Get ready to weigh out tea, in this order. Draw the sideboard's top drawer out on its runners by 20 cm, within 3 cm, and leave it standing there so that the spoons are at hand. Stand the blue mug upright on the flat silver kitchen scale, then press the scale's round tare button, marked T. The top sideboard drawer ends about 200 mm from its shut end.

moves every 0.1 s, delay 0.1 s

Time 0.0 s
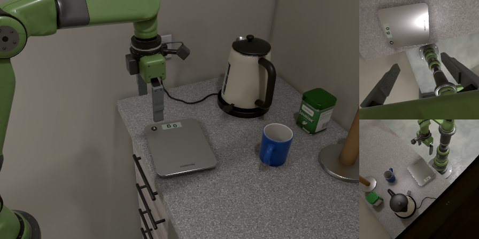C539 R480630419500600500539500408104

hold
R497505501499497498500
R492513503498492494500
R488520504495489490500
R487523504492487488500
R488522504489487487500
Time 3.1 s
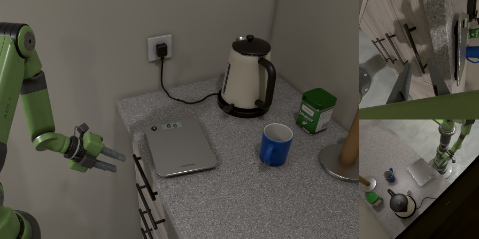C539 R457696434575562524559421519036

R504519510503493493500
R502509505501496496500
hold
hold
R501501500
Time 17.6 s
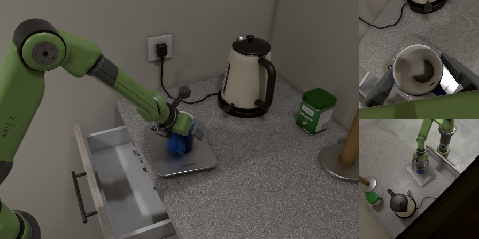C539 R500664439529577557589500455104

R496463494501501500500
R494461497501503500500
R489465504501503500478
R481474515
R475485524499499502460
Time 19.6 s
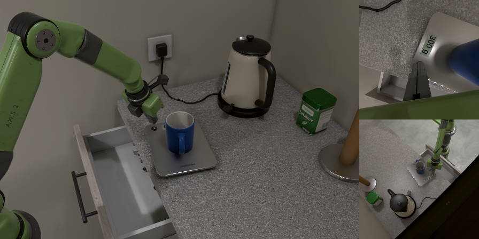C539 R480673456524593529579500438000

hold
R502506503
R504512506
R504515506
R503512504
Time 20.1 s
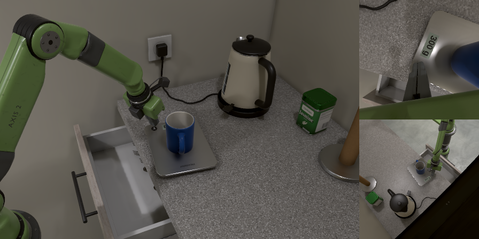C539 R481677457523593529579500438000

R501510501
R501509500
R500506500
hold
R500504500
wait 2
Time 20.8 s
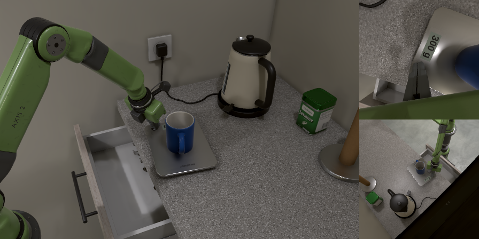C539 R481680458524593529578500438000

R500494499
R498483497
R494471492
R489466486500500501540
R486467482
R483469478500500500540
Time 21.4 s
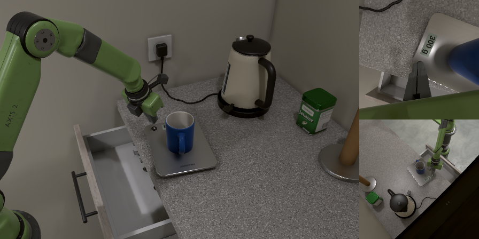C539 R479669454523593530579500438004

R482470477500500500540
R482471477500500500540
R484474479500500500540
R487479483499500500540
R492487490499500500538
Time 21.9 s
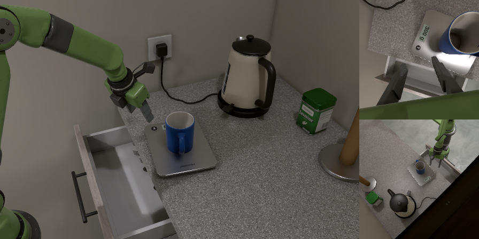C539 R470656444523592530578500438073

R496495496
R499500499
hold
hold
hold
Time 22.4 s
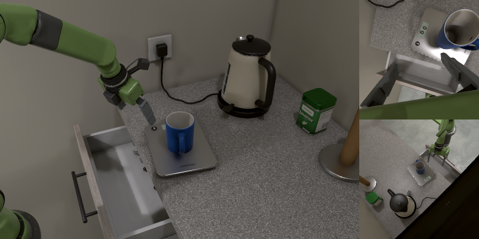C539 R469653442523593529578500438104

hold
hold
hold
hold
hold
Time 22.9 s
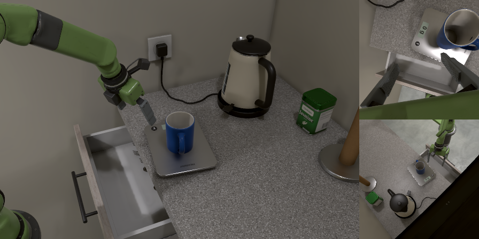C539 R469653442523593529578500438104

done
